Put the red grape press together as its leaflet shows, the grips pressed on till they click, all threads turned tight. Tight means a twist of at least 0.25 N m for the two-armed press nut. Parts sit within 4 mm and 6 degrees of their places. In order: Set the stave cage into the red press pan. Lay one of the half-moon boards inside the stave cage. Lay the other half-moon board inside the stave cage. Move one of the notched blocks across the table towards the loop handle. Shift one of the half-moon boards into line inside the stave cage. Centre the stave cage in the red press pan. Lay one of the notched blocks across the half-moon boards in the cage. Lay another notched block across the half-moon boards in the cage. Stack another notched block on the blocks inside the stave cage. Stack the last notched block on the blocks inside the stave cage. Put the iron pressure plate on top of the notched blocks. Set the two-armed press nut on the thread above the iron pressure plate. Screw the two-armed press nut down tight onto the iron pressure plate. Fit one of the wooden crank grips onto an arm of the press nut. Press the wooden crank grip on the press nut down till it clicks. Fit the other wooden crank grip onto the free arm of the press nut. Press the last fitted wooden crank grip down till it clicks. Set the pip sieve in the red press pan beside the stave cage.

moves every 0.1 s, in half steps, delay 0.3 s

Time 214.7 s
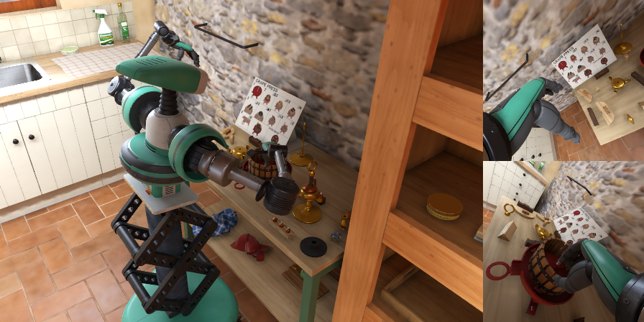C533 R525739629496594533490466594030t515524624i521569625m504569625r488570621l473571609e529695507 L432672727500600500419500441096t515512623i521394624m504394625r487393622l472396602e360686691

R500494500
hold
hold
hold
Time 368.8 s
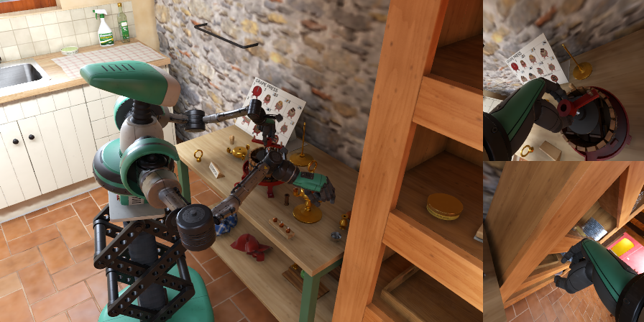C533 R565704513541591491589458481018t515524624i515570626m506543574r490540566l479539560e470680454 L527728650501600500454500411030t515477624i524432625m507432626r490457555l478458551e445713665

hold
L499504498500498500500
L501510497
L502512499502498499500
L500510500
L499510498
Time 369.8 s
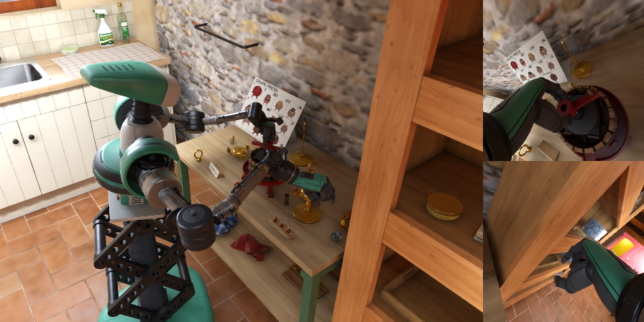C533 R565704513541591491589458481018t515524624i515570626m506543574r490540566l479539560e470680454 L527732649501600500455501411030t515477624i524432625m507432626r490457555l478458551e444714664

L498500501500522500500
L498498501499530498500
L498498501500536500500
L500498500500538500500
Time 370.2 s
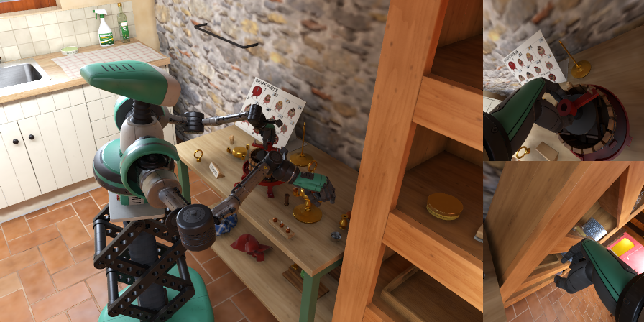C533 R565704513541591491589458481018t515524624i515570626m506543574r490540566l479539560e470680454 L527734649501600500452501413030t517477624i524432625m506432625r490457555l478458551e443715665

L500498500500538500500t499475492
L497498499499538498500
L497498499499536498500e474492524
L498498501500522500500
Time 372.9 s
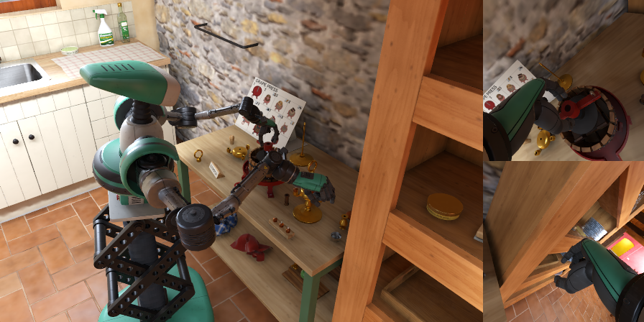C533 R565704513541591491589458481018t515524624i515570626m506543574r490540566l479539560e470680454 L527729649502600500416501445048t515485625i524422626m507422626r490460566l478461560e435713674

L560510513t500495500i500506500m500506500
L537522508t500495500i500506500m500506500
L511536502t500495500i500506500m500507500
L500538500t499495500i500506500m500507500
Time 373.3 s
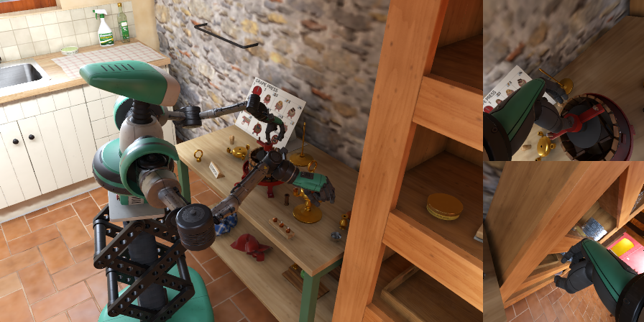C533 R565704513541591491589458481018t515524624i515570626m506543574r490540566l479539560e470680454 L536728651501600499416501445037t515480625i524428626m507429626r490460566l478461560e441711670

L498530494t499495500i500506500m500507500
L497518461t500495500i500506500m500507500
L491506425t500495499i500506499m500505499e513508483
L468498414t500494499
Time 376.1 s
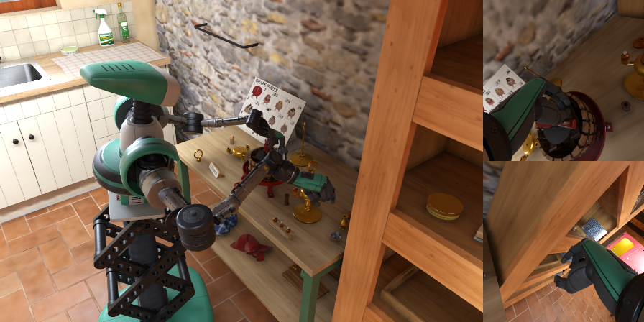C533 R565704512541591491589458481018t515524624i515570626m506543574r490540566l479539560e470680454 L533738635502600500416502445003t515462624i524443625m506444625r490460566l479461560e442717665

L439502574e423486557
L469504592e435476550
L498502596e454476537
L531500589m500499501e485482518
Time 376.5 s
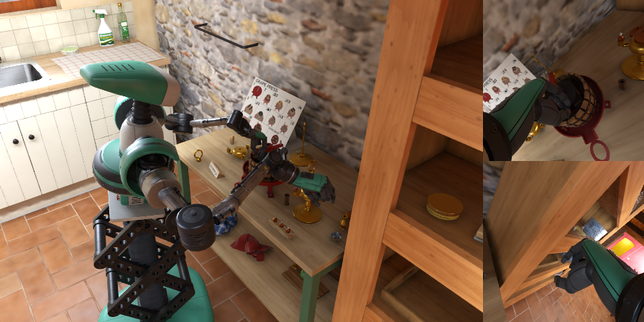C533 R565704512541591491589458481018t515524624i515570626m506543574r490540566l479539560e470680454 L514738638503600500416502446004t515463624i524444625m507443625r490460566l479461560e428720673

L558500575
L579500549
L590500521
L593500488
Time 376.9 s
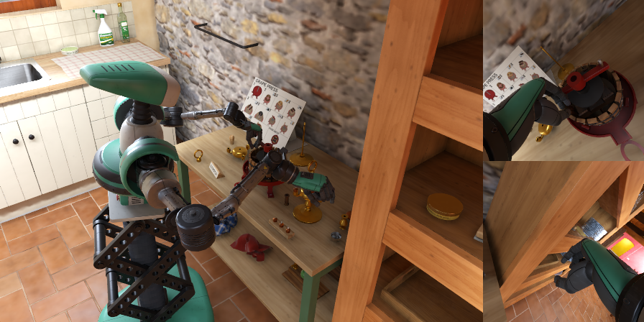C533 R565704513541591491589458481018t515524624i515570626m506543574r490540566l479539560e470680454 L513738657502600500416501446004t515463624i524444625m506444625r490460566l479461560e418715682

L587500459
L566498430i500498501
L545498416
L519498428
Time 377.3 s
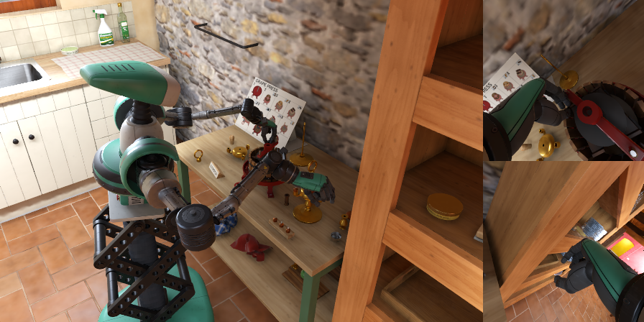C533 R565704513541591491589458481018t515524624i515570626m506543574r490540566l479539560e470680454 L531739663501600499416501445004t515463624i523445625m506444626r490460566l479461560e431715675

L498498448e512500485
L491498467i500501499
L488500479
hold
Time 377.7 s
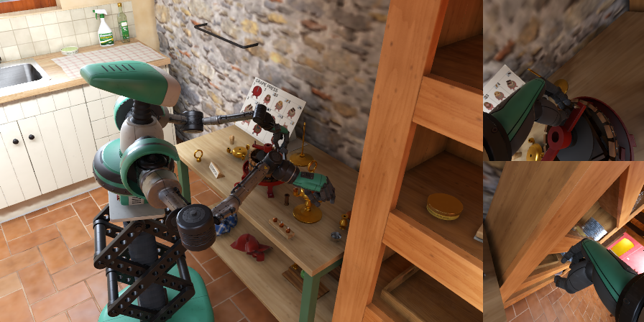C533 R565704512541591491589458481018t515524624i515570626m506543574r490540566l479539560e470680454 L541739648501600500416501445004t515463624i523443626m506444626r490460566l479461560e443715666

L499500496
hold
hold
hold
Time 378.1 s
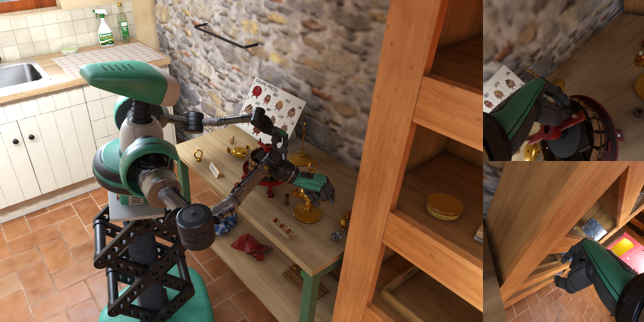C533 R565704513541591491589458481018t515524624i515570626m506543574r490540566l479539560e470680454 L539739643502600500416501445003t515462624i523444625m506444626r490460566l479461560e443715665

L478500467
L453500440
L428502445
L413500471
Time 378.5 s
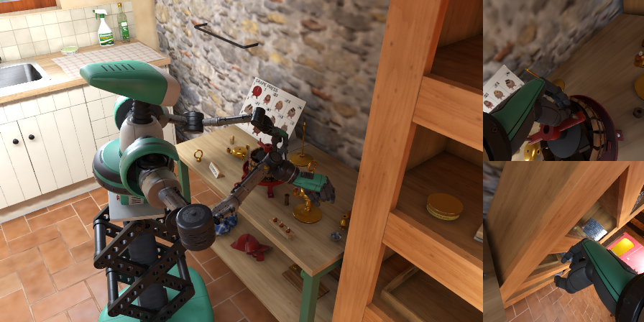C533 R565704513541591491589458481018t515524624i515570626m506543574r490540566l479539560e470680454 L539738643502600500416501445003t515462624i523444625m506444626r490460566l479461560e443715665

L410502504
L414502532e433504551
L430502559e428492555
L451502577m500501499e429484551
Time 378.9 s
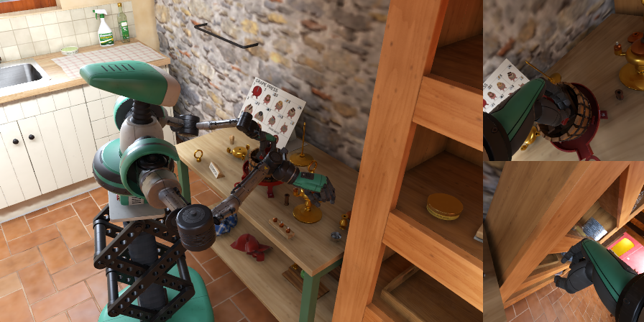C533 R565704512541591491589458481018t515524624i515570626m506543574r490540566l479539560e470680454 L523739633503600500416502445003t515462624i523444625m506444626r490460566l479461560e438720666

L478500588
L505500592
L536500583
L561502570
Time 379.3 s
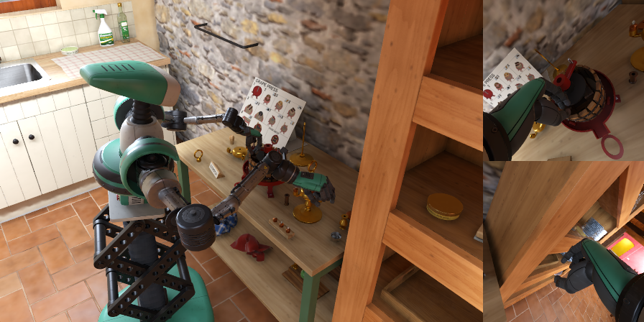C533 R565704513541591491589458481018t515524624i515570626m506543574r490540566l479539560e470680454 L510739646502600500416502445004t515463624i523444625m506444625r490460566l479461560e422719677

L579500544
L589500517
L590500485i500499501
L583500458
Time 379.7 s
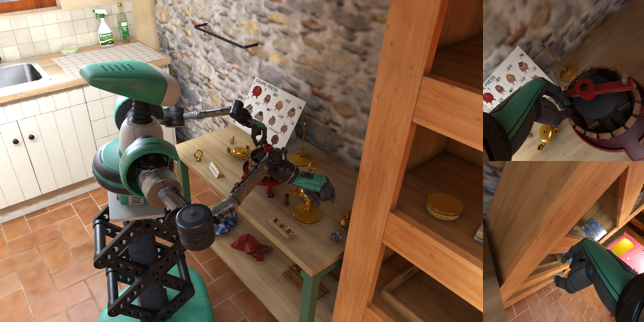C533 R565704513541591491589458481018t515524624i515570626m506543574r490540566l479539560e470680454 L521739663501600499416501446003t515463624i523445625m506444625r490460566l479461560e423716679

L564498435i501498501
L544498421e553494458
L519498428
L498498448i500501500
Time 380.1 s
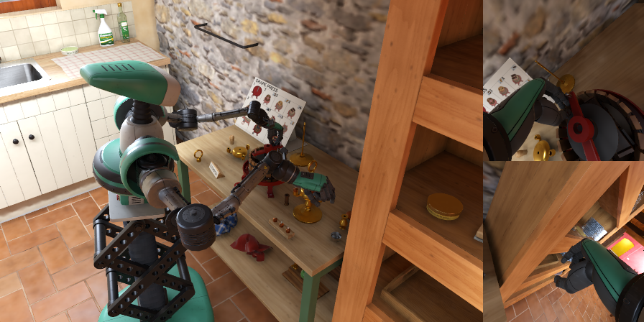C533 R565704513541591491589458481018t515524624i515570626m506543574r490540566l479539560e470680454 L538740657501600499416501445004t515463624i523444625m506444625r490460566l479461560e439715669

L491500467
L490500478
L493502486t502504502
Lt502506502
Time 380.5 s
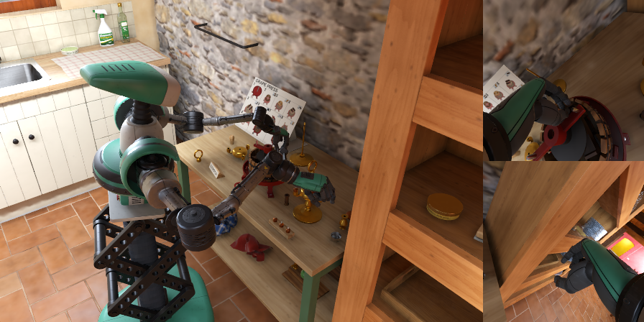C533 R565704513541591491589458481018t515524624i515570626m506543574r490540566l479539560e470680454 L541739646502600500416502445001t514460623i524443626m506444625r490460566l479461560e443715665

Lt503508503
Lt503510503
Lt503511503
Lt503511503
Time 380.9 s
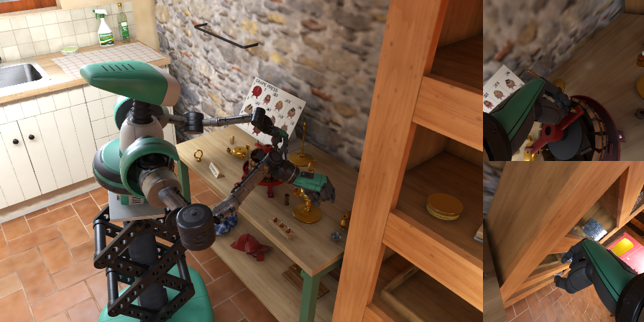C533 R565704513541591491589458481018t515524624i515570626m506543574r490540566l479539560e470680454 L540739644502600500416502445000t514457623i524444626m506444625r490460566l479461560e443716665

Lt504512503
Lt504513503
Lt504513502
Lt504513502
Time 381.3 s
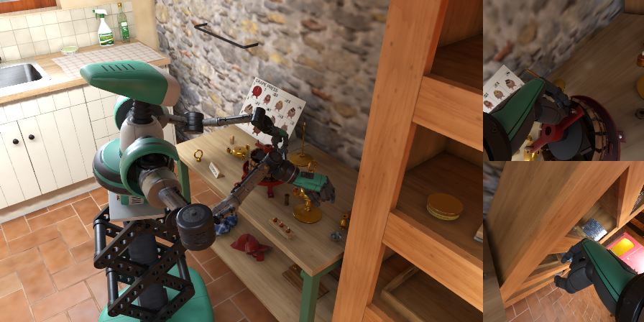C533 R565704513541591491589458481018t515524624i515570626m506543574r490540566l479539560e470680454 L540739644502600500416502445000t514459624i524444626m506444625r490460566l479461560e443715665

L495504491
L494504489t503513503
L494504489
hold
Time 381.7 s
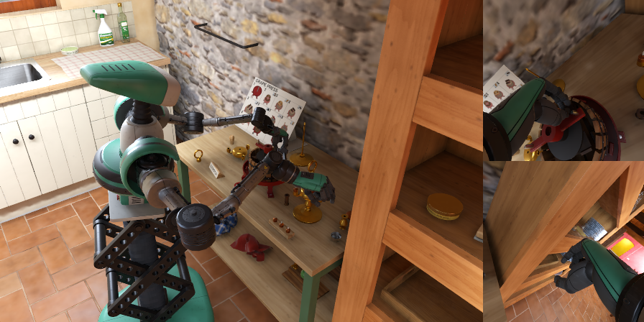C533 R565704513541591491589458481018t515524624i515570626m506543574r490540566l479539560e470680454 L540739644502600500416502445002t515461624i524444626m506444625r490460566l479461560e443715665

L497504491t503514503
hold
hold
Lt503515503
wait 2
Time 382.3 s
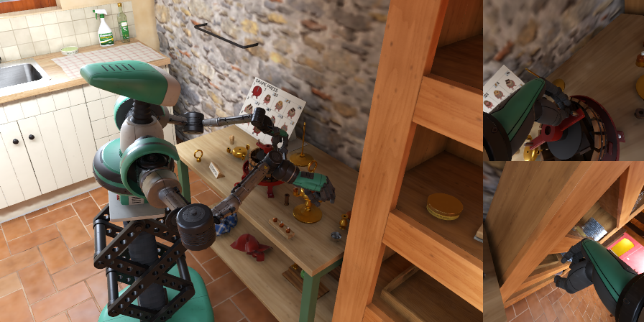C533 R565704513541591491589458481018t515524624i515570626m506543574r490540566l479539560e470680454 L540739644502600500416502445002t515461624i524444626m506444625r490460566l479461560e443716665

L496492495t504516503
L497480497
L497466497t502515503
L496454499
L500440519500502500500t498502501
L505434545t497493498i500497500m500497500
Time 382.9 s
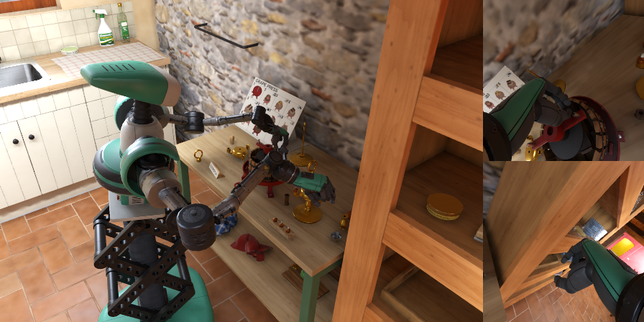C533 R565704513541591491589458481018t515524624i515570626m506543574r490540566l479539560e470680454 L540736644502600500416501445007t518466625i524444626m506444625r490460566l479461560e444715665

L509454575501504502500t497496498i500491500m500491501
L510484596501508502500t498504498i500486500m500486501
L511514602500508500500t499512499i500484500m500484500
L509538597500508500500
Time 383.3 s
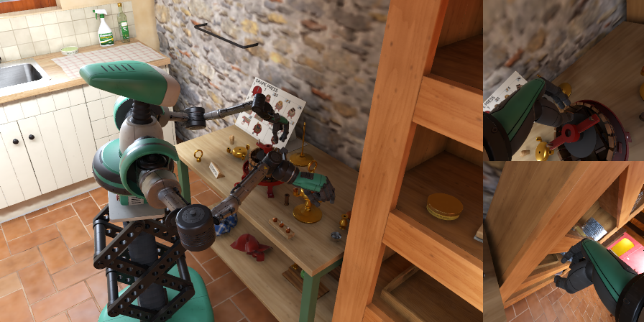C533 R565704512541591491589458481018t515524624i515570626m506543574r490540566l479539560e470680454 L540724649502600500416501446013t516471626i524443626m506442625r490460566l479461560e445710666

L509558586500508500500e475504519
L509572575500508500500e477508514
L507580568500506500500
L506588564500506500500
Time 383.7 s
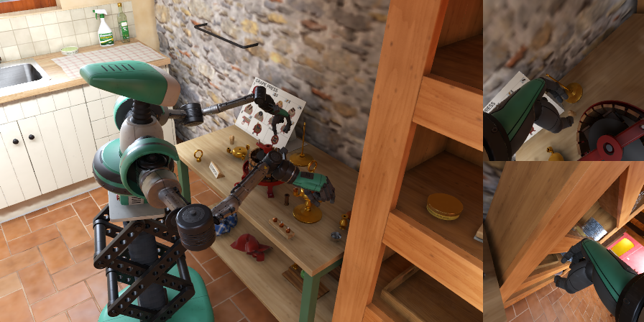C533 R565704513541591491589458481018t515524624i515570626m506543574r490540566l479539560e470680454 L542729671500600500412500452040t515481625i524426626m507426625r490460566l479461560e442708671

L506588559502508499500
L506588553502508499500
L504580535
L502566516
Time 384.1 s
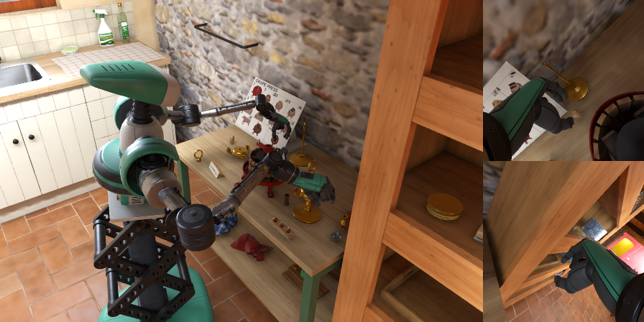C533 R565704513541591491589458481018t515524624i515570626m506543574r490540566l479539560e470680454 L544746685500600499410500456042t515482625i524425626m507425625r490460566l479461560e438710673

L501540504
hold
L499500498
hold
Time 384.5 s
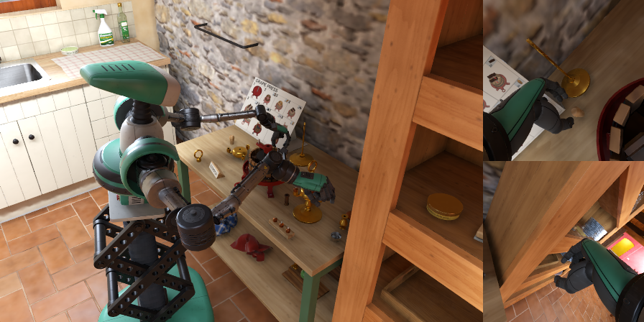C533 R565704513541591491589458481018t515524624i515570626m506543574r490540566l479539560e470680454 L545762692500600500409500459042t515482625i524425626m507425625r490460566l479461560e439714671

hold
hold
L498520501500502500500
L496544501
L498558501
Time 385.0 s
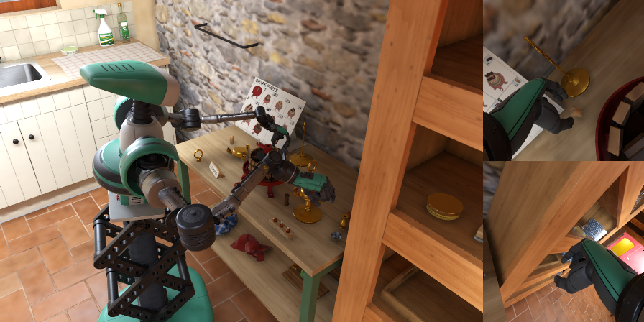C533 R565704513541591491589458481018t515524624i515570626m506543574r490540566l479539560e470680454 L545762692500600500409500459042t515482625i524425626m507425625r490460566l479461560e438714670

L500558500
L500546500
L500532500
L500514500
